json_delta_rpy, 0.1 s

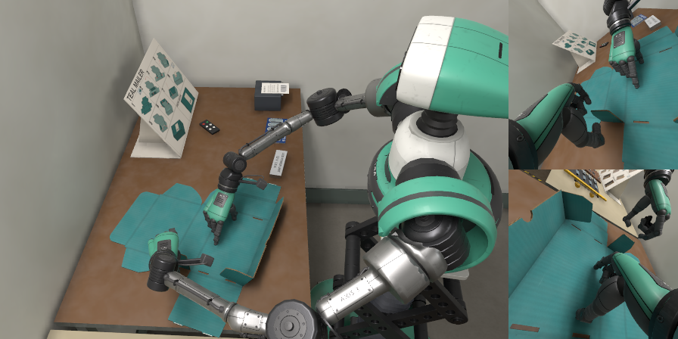R 500 -19 15, 0 2 -100, 29 96 2, 64, tips 17 -9 122, 16 96 126, 6 44 75, -10 40 66, -21 39 60. L 592 140 88, 11 -23 -97, -38 89 -25, 26, tips 17 -18 106, 16 -75 108, 6 -44 75, -10 -40 66, -21 -39 60. Base. Camera 238 693 1028, 16 -69 -71, -98 -20 -2

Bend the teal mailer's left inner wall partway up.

{"right": {"grip": 0.65}, "left": {"position": {"x": -10.1, "y": 21.0, "z": -2.9}, "rotation": {"roll": 0.7, "pitch": 0.0, "yaw": -3.2}}}
